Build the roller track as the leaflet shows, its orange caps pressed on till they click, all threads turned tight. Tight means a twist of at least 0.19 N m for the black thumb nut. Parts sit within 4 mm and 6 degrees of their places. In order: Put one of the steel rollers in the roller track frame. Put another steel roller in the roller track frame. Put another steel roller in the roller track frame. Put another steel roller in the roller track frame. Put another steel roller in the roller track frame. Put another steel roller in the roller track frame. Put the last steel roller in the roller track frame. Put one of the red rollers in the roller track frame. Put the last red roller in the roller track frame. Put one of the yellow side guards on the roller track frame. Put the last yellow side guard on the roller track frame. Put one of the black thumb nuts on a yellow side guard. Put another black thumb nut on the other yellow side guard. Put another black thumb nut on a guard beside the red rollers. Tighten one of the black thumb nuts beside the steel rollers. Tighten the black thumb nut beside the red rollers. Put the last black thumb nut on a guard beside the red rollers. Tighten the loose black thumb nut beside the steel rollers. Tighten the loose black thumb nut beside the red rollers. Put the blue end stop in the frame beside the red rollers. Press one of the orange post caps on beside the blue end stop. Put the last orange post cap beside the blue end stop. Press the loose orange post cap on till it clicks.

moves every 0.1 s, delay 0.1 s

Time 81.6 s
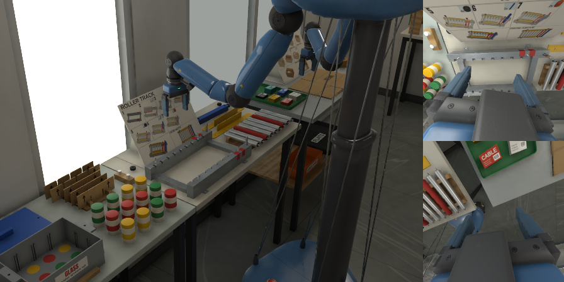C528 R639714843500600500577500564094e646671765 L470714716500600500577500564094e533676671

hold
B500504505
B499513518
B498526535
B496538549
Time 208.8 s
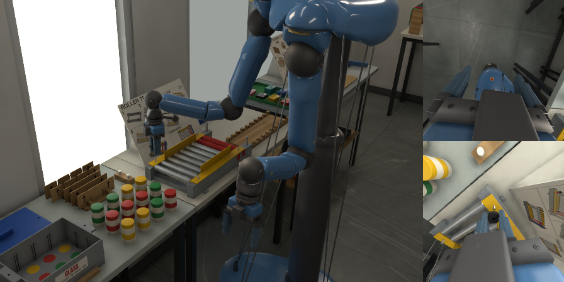C528 R450744683500600500454500589024e529699693 L526738534489599487424500565094e582702601

R498512501
R498512501
R499508501
R500505500
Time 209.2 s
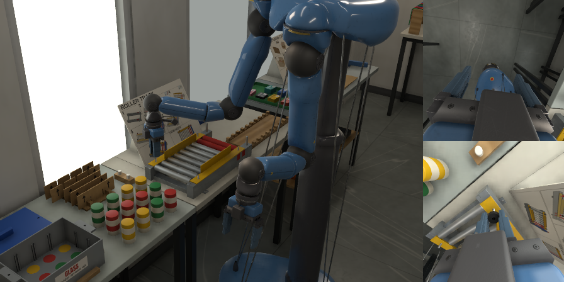C528 R450749684500600500454500589024e528699693 L526738534489599487424500565094e582702601

R500504500
hold
hold
hold
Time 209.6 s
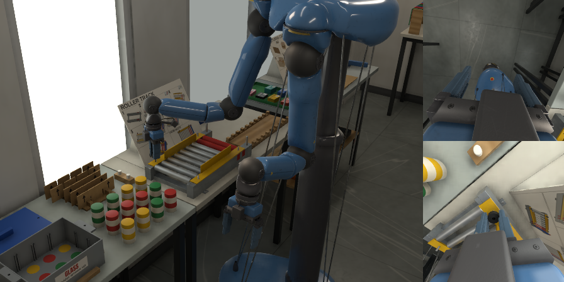C528 R450750684500600500454500589024e529699693 L526738534489599487424500565094e582702601

R501500500
R501501499500501500500
R501503499
R500504500
R500505500
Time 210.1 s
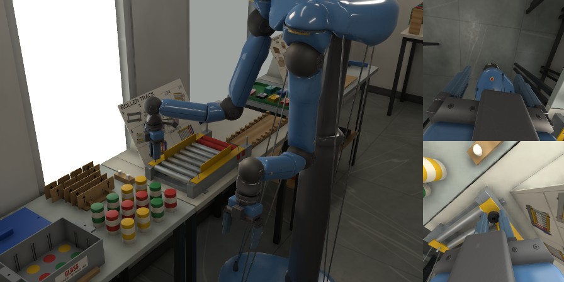C528 R450751683500600500455500589024e529699693 L526738534489599487424500565094e582702601

R500508500
R500510500
R500513500
R501513501
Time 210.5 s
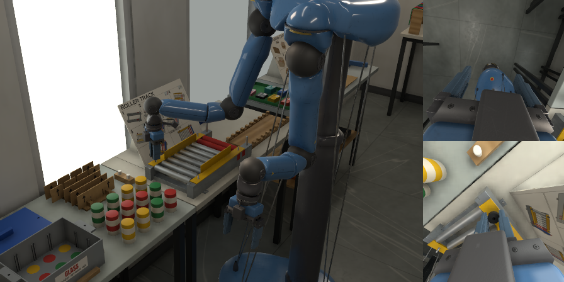C528 R449752683499600500454499589025e528699693 L527738534489599487424500565094e583702601

R502511501
R499500500
R500500501
L499500500
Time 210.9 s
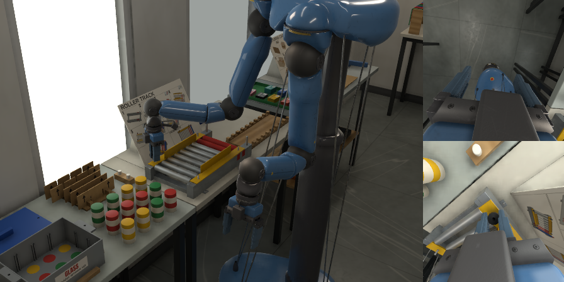C528 R450753683500600500454500589023e529699693 L526738534489599487424500565094e583702601

hold
hold
hold
hold
R501501501
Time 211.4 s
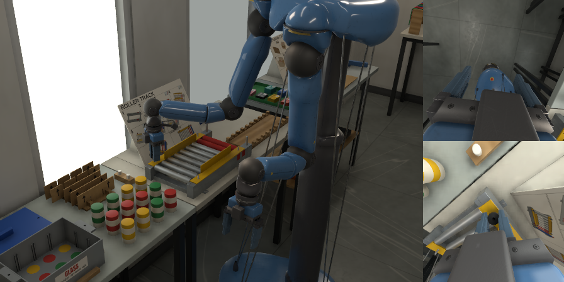C528 R450753683500600500454500589023e529699693 L526738534489599487424500565094e582702601

R501502501
R501504501
R501506501
R501507501
hold
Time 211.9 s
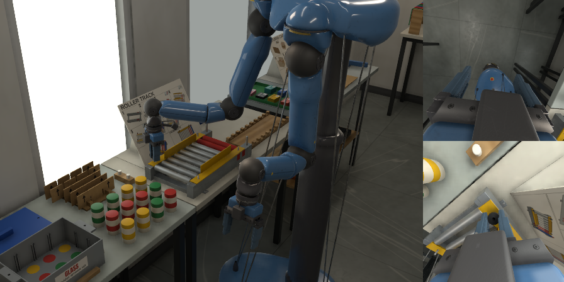C528 R450753683499600500454500589023e529699693 L527738534489599487424500565094e582702601

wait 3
R501505501
hold
R501504502
R502504501
hold
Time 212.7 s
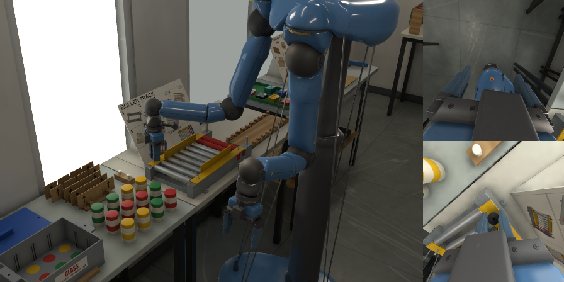C528 R450753683499600500454500589023e529699693 L526738534489599487424500565094e583702601

R502503500
hold
R501504499
R501504500
R500504500500499499500
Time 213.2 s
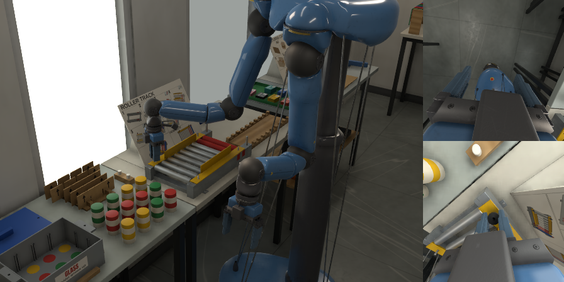C528 R450753683499600500455500589023e529699693 L526738534489599487424500565094e582702601

hold
R500503501
hold
R500504502
R500503502
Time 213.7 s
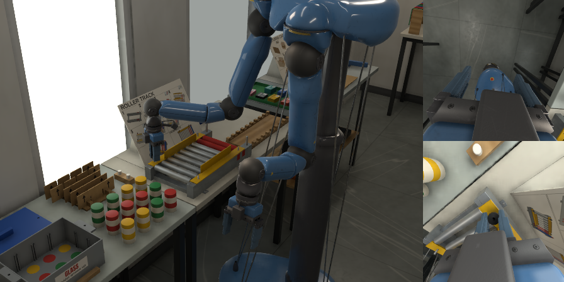C528 R450753683500600500454500589023e529699693 L526738534489599487424500565094e583702601

R501503503
hold
R502504503
R503504502
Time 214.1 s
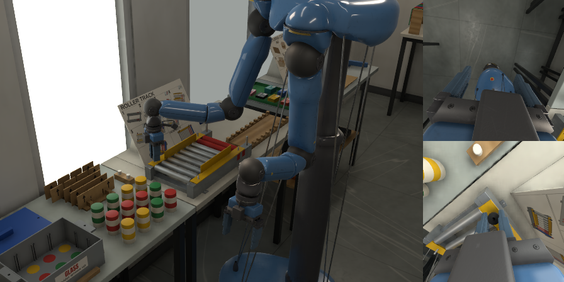C528 R450753683500600499454500589023e529699693 L526738534489599487424500565094e583702601

R504503502
hold
R505504502
R505504500
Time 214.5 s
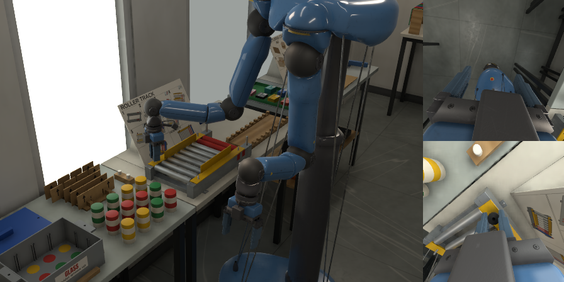C528 R450753683499600499454500589023e530699693 L526738534489599487424500565094e582702601

hold
R505504500
R505504499
R505504498
R504504498
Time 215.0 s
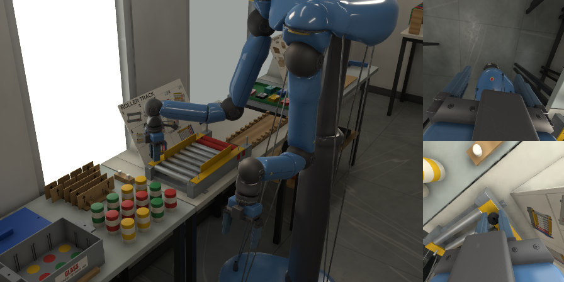C528 R450753683499600500454499589023e530699693 L526738534489599487424500565094e582702601

R503504497
hold
R502504497
R501504497
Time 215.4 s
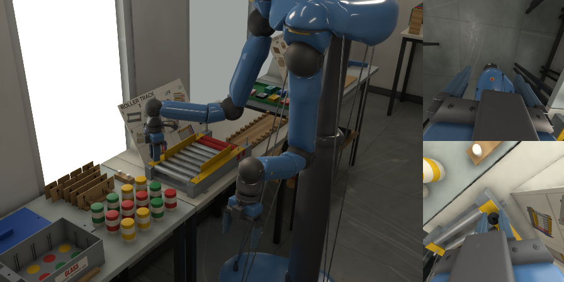C528 R450753683499600501454499589023e529699693 L526738535489599487424500565094e583702601

R500504498
hold
R499504498
R498503499
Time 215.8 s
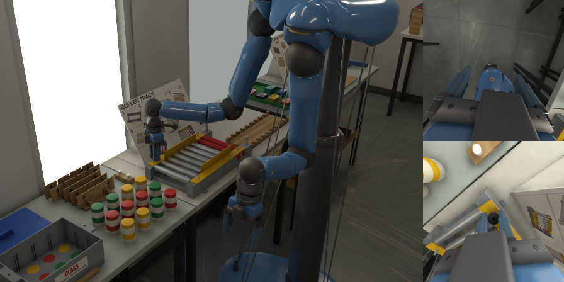C528 R450753683500600500454499589023e528699693 L527738534489599487424500565094e583702601

R498503500
R497503501
hold
R498503502
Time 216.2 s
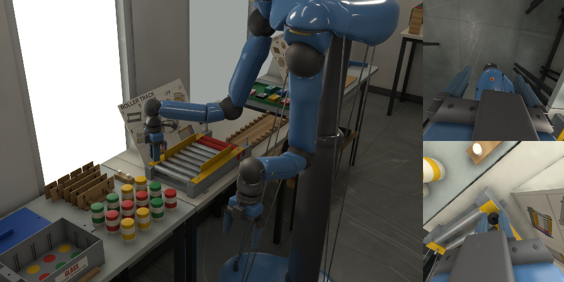C528 R450753683501600500454500589023e528699693 L527738534489599487424500565094e583702601

R498503503
R498503504
R499503504
R499503505
